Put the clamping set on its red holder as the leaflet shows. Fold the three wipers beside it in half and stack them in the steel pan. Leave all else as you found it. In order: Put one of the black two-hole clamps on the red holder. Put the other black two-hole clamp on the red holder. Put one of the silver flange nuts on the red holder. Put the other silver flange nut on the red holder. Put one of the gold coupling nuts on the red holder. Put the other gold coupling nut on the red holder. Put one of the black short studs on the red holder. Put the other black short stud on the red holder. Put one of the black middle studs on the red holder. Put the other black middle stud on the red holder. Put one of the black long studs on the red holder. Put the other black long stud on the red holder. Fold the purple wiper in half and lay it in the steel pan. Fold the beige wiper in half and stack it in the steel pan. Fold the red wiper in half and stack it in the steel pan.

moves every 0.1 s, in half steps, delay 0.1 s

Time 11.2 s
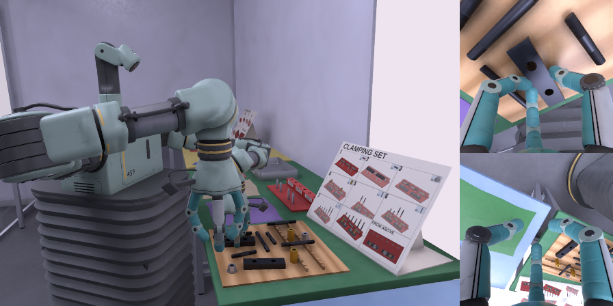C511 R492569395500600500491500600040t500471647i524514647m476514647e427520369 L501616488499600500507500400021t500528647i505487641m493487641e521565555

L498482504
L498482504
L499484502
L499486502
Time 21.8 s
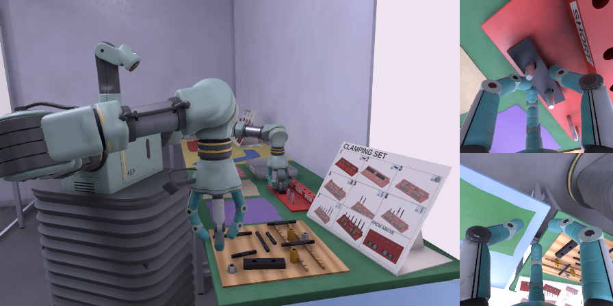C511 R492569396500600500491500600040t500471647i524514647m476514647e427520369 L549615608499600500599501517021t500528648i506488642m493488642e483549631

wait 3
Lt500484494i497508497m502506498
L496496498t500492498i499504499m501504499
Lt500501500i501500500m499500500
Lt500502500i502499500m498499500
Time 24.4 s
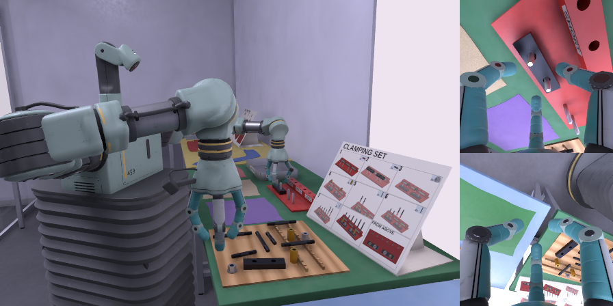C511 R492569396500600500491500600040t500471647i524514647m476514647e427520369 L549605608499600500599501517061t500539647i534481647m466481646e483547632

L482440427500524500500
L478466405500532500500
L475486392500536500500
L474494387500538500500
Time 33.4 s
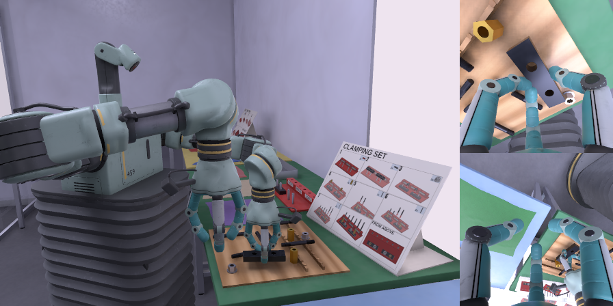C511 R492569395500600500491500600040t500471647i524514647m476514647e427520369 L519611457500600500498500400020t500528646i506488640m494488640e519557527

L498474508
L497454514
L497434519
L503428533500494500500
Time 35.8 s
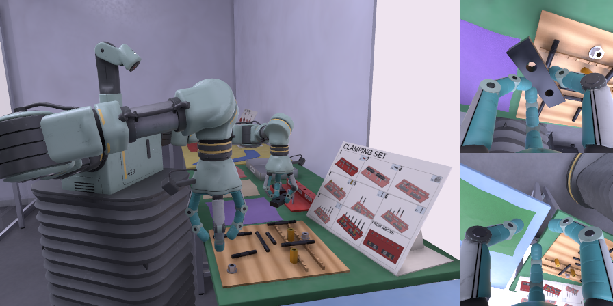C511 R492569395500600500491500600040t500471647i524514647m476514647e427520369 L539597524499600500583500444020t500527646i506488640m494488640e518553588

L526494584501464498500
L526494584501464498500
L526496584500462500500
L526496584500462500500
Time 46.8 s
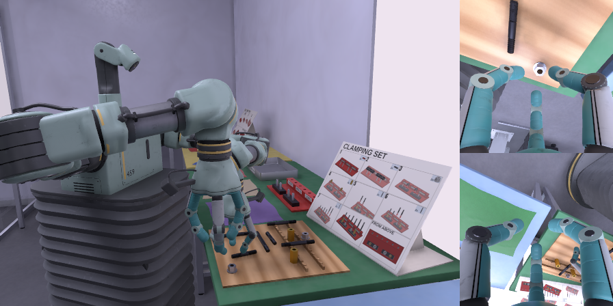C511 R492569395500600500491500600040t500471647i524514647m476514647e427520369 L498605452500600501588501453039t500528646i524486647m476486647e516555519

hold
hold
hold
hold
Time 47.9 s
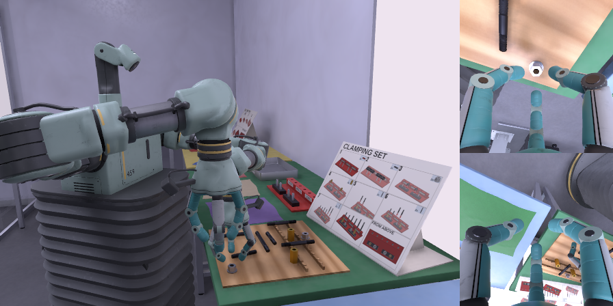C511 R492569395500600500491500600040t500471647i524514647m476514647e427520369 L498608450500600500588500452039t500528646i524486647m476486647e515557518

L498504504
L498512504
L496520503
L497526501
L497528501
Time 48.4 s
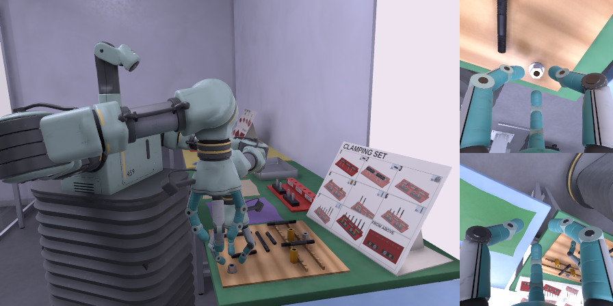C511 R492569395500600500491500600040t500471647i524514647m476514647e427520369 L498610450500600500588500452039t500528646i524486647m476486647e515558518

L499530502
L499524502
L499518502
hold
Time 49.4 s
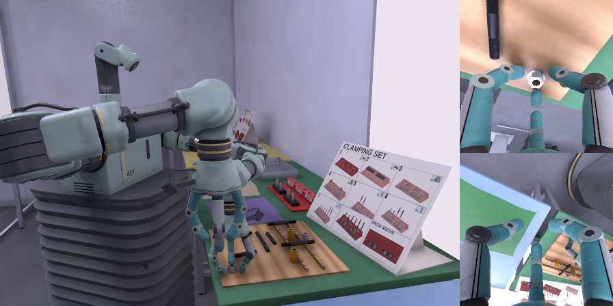C511 R492569395500600500491500600040t500471647i524514647m476514647e427520369 L498616450500600500588500452037t500526646i523487647m477487647e514562518

Lt500491501i492505500m508505500
Lt500496498i494504497m506504497
L499498502t500491496i487507493m512507493
Lt500486491i481511487m519511487
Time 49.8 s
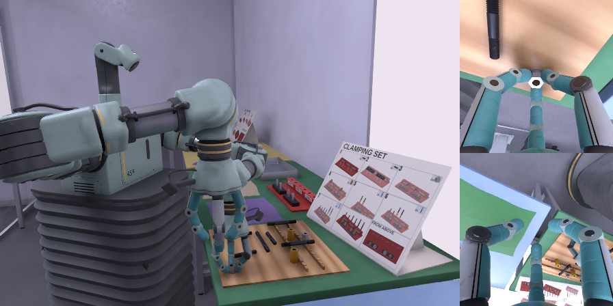C511 R492569395500600500491500600040t500471647i524514647m476514647e427520369 L498616450500600500588500452016t500516647i514492647m486492647e514562518

Lt500485492i481511488m519510488
hold
hold
hold
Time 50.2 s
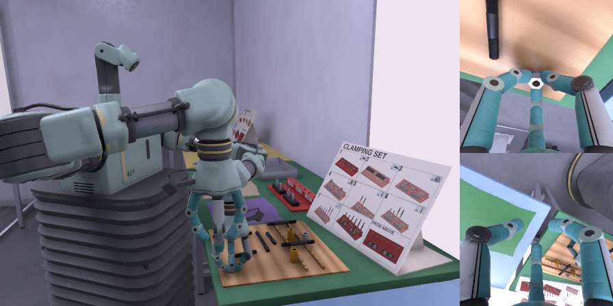C511 R492569395500600500491500600040t500471647i524514647m476514647e427520369 L498616450500600500588500452013t500515645i513493646m487493646e514562518

hold
L498478504
L498458504
L500430504
L502412510500498500500
L511410531500494500500
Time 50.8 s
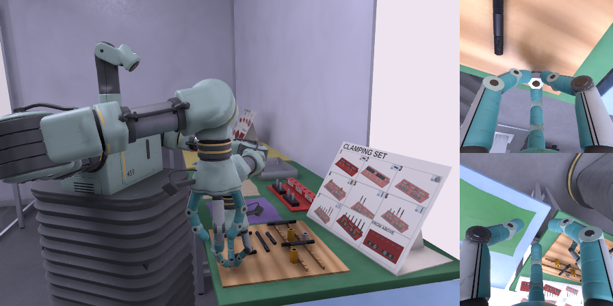C511 R492569395500600500491500600040t500471647i524514647m476514647e427520369 L498611450500600500588500452013t500514645i513493646m487493646e515558518

L518420559500490500500
L530448588499486502500e532480578
L535472604500482500500e532498598
L539492615500480500500e527512607
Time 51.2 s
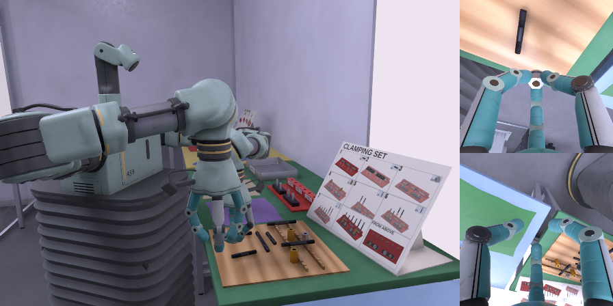C511 R492569395500600500491500600040t500471647i524514647m476514647e427520369 L500598458500600500590500457013t500514645i513493646m487493646e519550525

L541496616502480501500
L541498616502480501500
L539496615502480501500
L538498617500480500500
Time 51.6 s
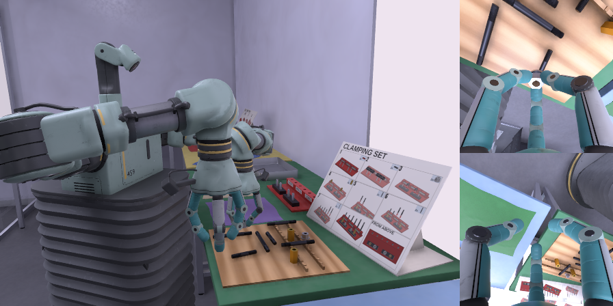C511 R492569395500600500491500600040t500471647i524514647m476514647e427520369 L507597477500600500595500468013t500514645i513493646m487493646e524551544

L538498617500480500500
L540498618500480500500
L541498616502480501500
L541498616502480501500
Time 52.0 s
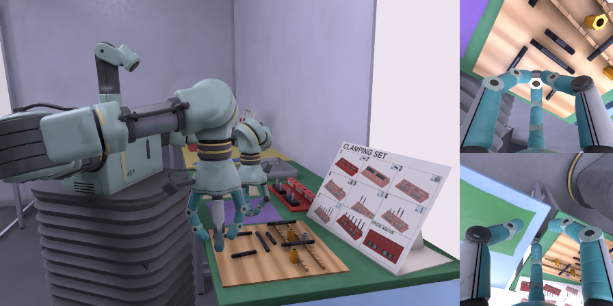C511 R492569395500600500491500600040t500471647i524514647m476514647e427520369 L514597497500600500598500479013t500514645i513493646m487493646e523551566

L539498615500480500500e470500613
L539496615500480500500e465498610
L539496615500480500500e459496607
L541498616500480500500e455494598
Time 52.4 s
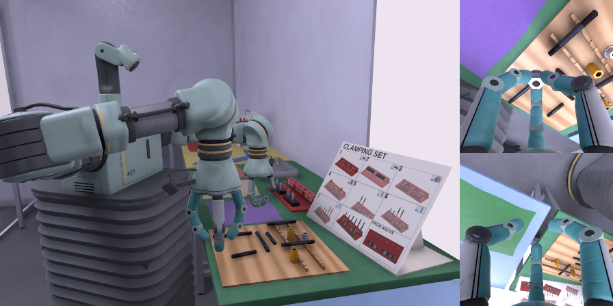C511 R492569395500600500491500600040t500471647i524514647m476514647e427520369 L521597517500600500600500491013t500514645i513493646m487493646e518551586

L539498615501480498500
L539498615503480499500
L539498615503480499500
L539496615500480500500
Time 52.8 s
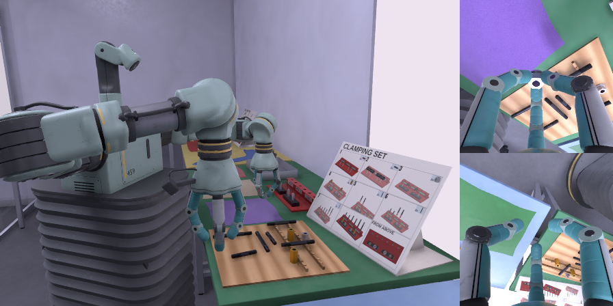C511 R492569395500600500491500600040t500471647i524514647m476514647e427520369 L527597534500600500600500502013t500514645i513493646m487493646e510550604

L539496615500480500500
L539496615500480500500
L540498614501480498500
L540498614501480498500
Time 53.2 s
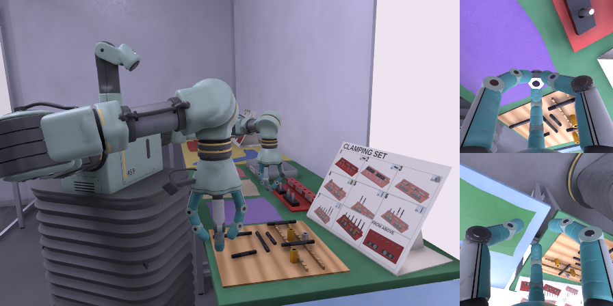C511 R492569395500600500491500600040t500471647i524514647m476514647e427520369 L535597556499600500599501515013t500514645i513493646m487493646e500547617

L540496614501480498500
L539496615500480500500
L539496615500480500500
L537498614501480498500
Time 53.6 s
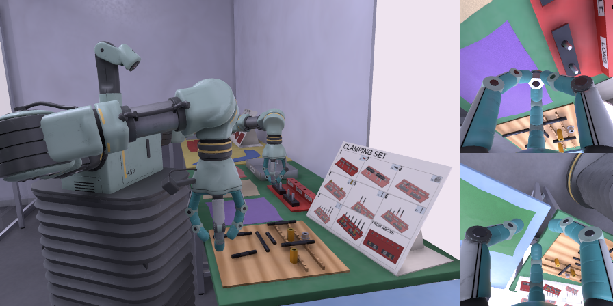C511 R492569395500600500491500600040t500471647i524514647m476514647e427520369 L542597576500600500596500527013t500514645i513493646m487493646e492545625

L537498610503480499500
L534508599503482499500
L529516583501484498500
L519524558501488498500
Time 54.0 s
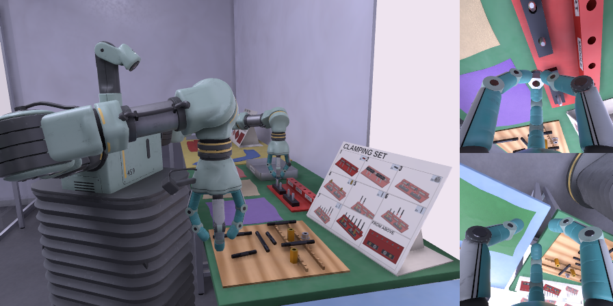C511 R492569396500600500491500600040t500471647i524514647m476514647e427520369 L549597595500600500593501538013t500514645i513493646m487493646e487544629

L512522538501492498500
L504514518
L501506507
hold
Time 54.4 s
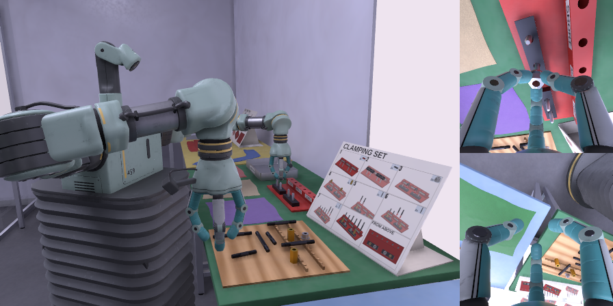C511 R492569396500600500491500600040t500471647i524514647m476514647e427520369 L552601604500600500590500543013t500514645i513493646m487493646e486545630

Lt500487493i481509488m519510488
hold
hold
hold
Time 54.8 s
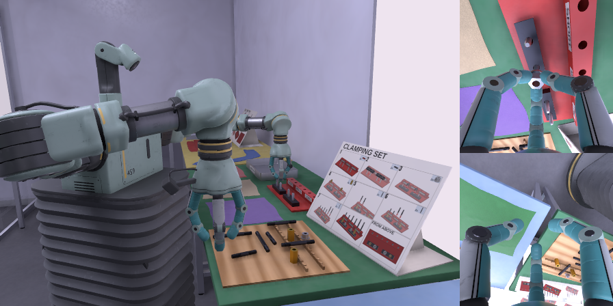C511 R492569396500600500491500600040t500471647i524514647m476514647e427520369 L552602604500600500590500543013t500514645i513492646m487493646e486545630

hold
L497496494
hold
hold
hold
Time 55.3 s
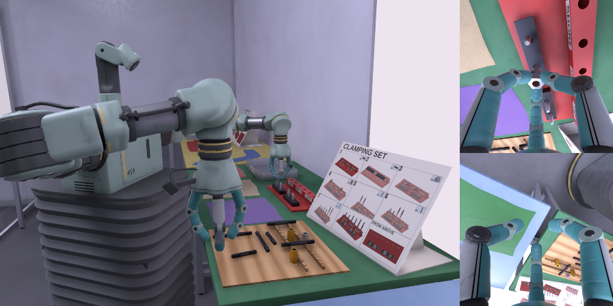C511 R492569396500600500491500600040t500471647i524514647m476514647e427520369 L552602603500600500590500543013t500514645i513492646m487493646e486545629

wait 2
L498498499
L498502499499500502500
L499506497
L498508499
L498510499
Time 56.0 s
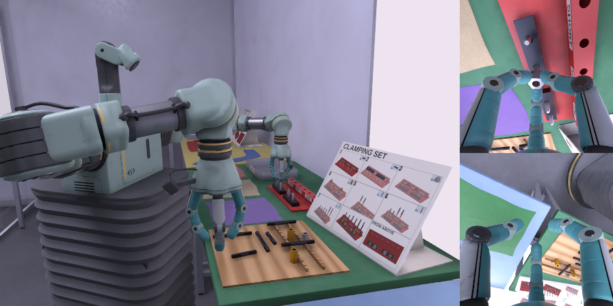C511 R492569396500600500491500600040t500471647i524514647m476514647e427520369 L552603603499600500590501543013t500514645i513492646m487493646e486545629

L498510499
L498510499
L498510499
L498510499i482511489m520509488
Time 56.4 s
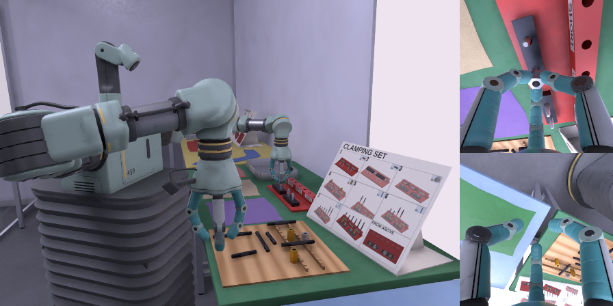C511 R492569396500600500491500600040t500471647i524514647m476514647e427520369 L552605603499600500590501543013t500514645i513492646m487493646e486546629

L498512499
L496512498
L496512498
L498510499
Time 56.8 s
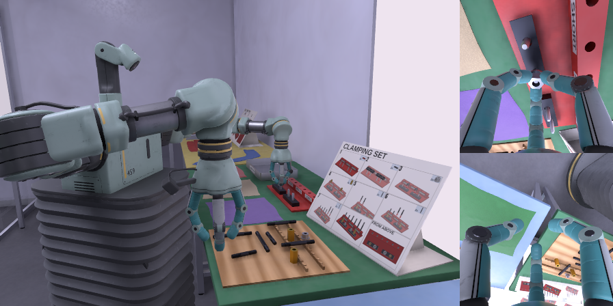C511 R492569396500600500491500600040t500471647i524514647m476514647e427520369 L552608603499600500590501543013t500514645i513492646m487492646e487546629

L498510499
L498510499
L496510498
L496510498
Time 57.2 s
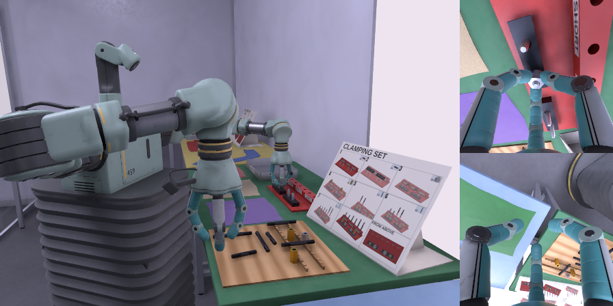C511 R492569396500600500491500600040t500471647i524514647m476514647e427520369 L552610603499600500590501543013t500514645i513493646m488492646e487547629

L496508498
Li481510488m519510488
L498502499
hold
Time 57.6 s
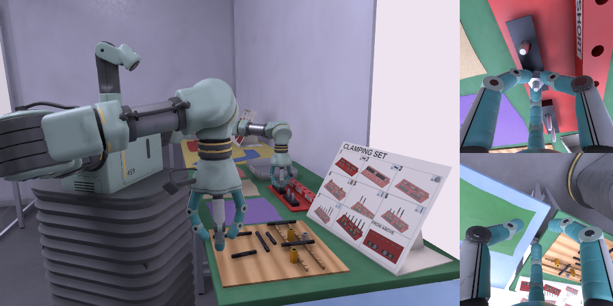C511 R492569396500600500491500600040t500471647i524514647m476514647e427520369 L552611603499600500590501543013t500514645i513493646m488492646e486548629

hold
L498496499
hold
hold
hold
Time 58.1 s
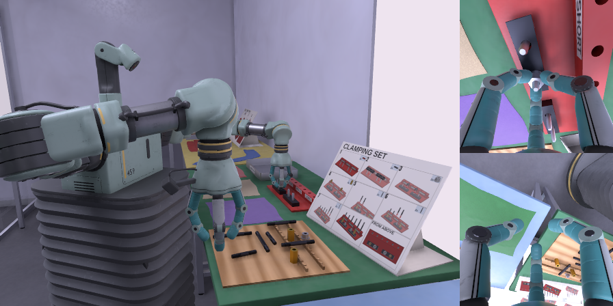C511 R492569396500600500491500600040t500471647i524514647m476514647e427520369 L552611603499600500590501543013t500514645i513493646m488492646e487548629

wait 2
Lt500491496i486507492m514508492
Lt500497499i496502498m504502498
Lt500501500i501500500m499500500
Lt500502500i502499500m498499500
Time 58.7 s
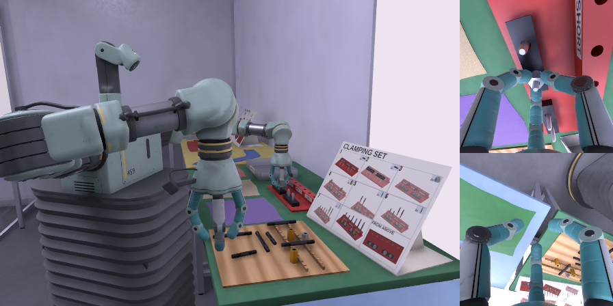C511 R492569396500600500491500600040t500471647i524514647m476514647e427520369 L552611603499600500590501543014t500515646i514492646m487492646e487548629

Lt500503500i503499500m497498500
Lt500504500i504498500m496497500
Lt500506500i505497500m495497500
hold
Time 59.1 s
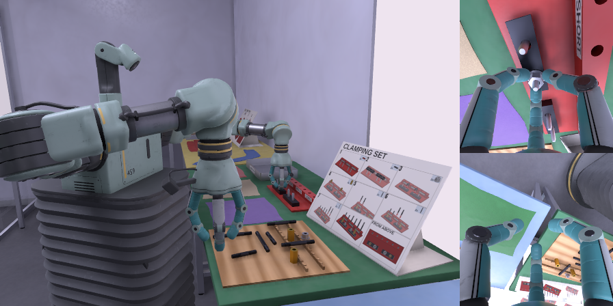C511 R492569396500600500491500600040t500471647i524514647m476514647e427520369 L552611603499600500590501543022t500519646i517490646m484490646e487548629

Lm497499500
hold
hold
Lt500500501
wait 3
L496494498t500499500
L496480498t500497499i497501499m502502499
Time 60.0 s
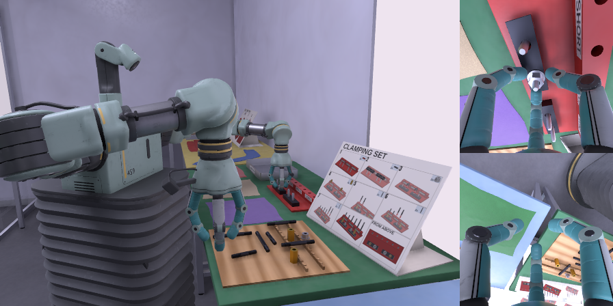C511 R492569396500600500491500600040t500471647i524514647m476514647e427520369 L552611603499600500590501543030t500523647i520488646m480488646e487548629

L496460498t500493497i492504497m507504497
L497434496t500498499i498501499m502501499
L498420486t500496499i495503498m506503498
L497432453500504500500t500503502i503499502m497498502
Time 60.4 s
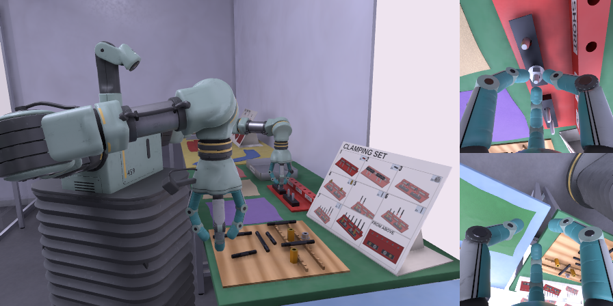C511 R492569396500600500491500600040t500471647i524514647m476514647e427520369 L552608603499600500590501543022t500519645i516490645m483491645e486546629

L498456418500508500500
L498480393500512500500i503498502
L499492382500512500500
L499496382500512500500t500501500
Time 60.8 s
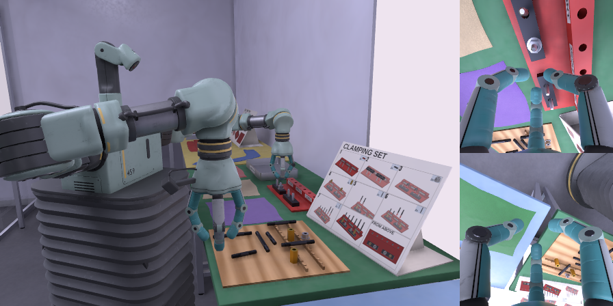C511 R492569396500600500491500600040t500471647i524514647m476514647e427520369 L552598592500600500592500540025t500521647i518490646m482489646e491545626

L497496381500512500500
L499496382500512500500
L497496381498512499500
L499498382498512499500
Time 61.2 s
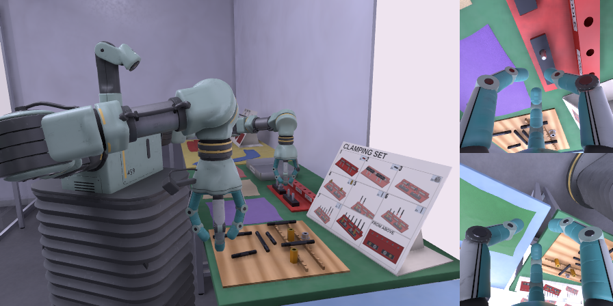C511 R492569396500600500491500600040t500471647i524514647m476514647e427520369 L552597572499600500594500533026t500521647i518489646m481489646e499547618

L499498382498512499500
L499498382500512500500
L499498382500512500500
L498496384500512500500
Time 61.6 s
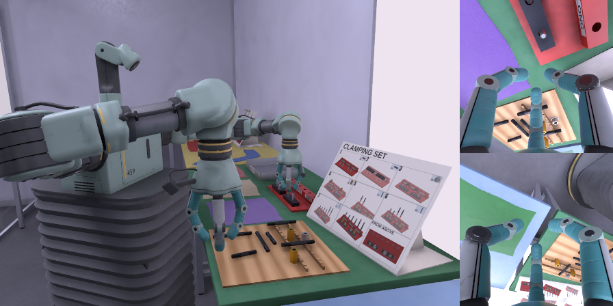C511 R492569395500600500491500600040t500471647i524514647m476514647e427520369 L553598551500600500596500526026t500521647i518489646m481489646e509549606

L498496384500512500500
L496496383501512498500
L499498382499512497500
L499496382499512497500
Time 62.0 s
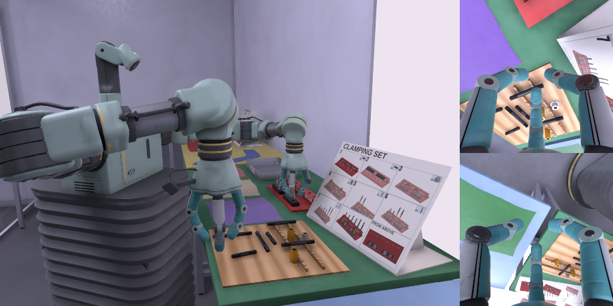C511 R492569395500600500491500600040t500471647i524514647m476514647e427520369 L553597534499600500598500520026t500521647i518489646m481489646e517549591

L498498384498512499500
L498502384500512500500
L500508387500512500500
L502520402498510499500
